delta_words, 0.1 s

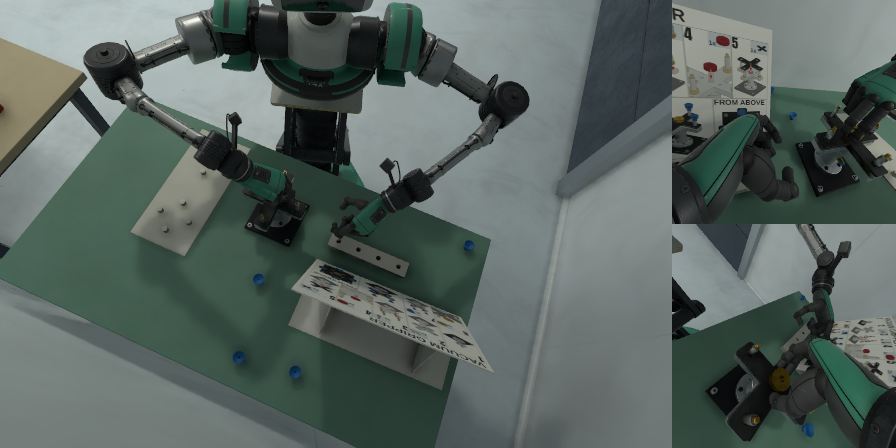R -95 852 421, -2 100 0, 99 2 -10, 38, tips 15 20 124, 24 73 125, 7 73 125, -10 40 63, -21 39 57. L 65 878 376, -71 64 29, 38 0 93, 24, tips 16 -20 107, 17 -74 107, 7 -44 74, -9 -40 66, -21 -39 59. Base. Camera 1004, 7 92 37, 100 -8 0

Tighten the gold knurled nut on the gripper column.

R right 2 up 1 tipaway 1 ccw 29 tipright 1 close 7t500505500i500496500m500495500r499500502l501500502 L right 0t501501500m500500500r500500499l500500500 B500500500
